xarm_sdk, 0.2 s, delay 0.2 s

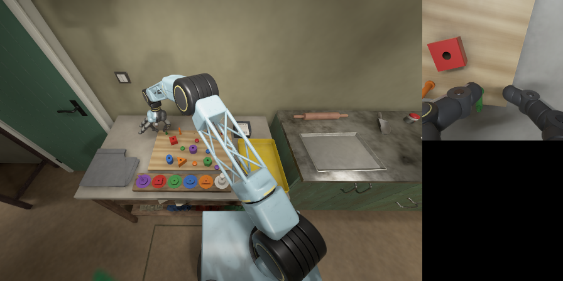R 746 546 127, -2 9 -100, -13 99 9, 26, tips 0 -26 176, 30 123 158, 0 23 178, -30 124 157. Base. Camera 15 204 924, 62 0 -78, 0 -100 0
arm.set_servo_cartesian([746.2, 545.6, 127.1, 175.0, -0.2, -172.2])
arm.set_gripper_position(144)
arm.move_thumb(0.0, -26.0, 175.6)
arm.move_index(30.3, 123.2, 158.4)
arm.move_middle(0.0, 23.2, 177.6)
arm.move_ring(-30.3, 124.5, 156.9)
base.move(0.0, 0.0, 0.0)

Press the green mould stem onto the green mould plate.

arm.set_servo_cartesian([802.9, 534.5, 111.1, 174.7, 0.0, -173.6])
arm.set_gripper_position(143)
arm.move_thumb(0.0, -25.5, 175.4)
arm.move_index(30.3, 125.1, 156.5)
arm.move_middle(0.0, 23.8, 177.3)
arm.move_ring(-30.3, 124.3, 157.1)
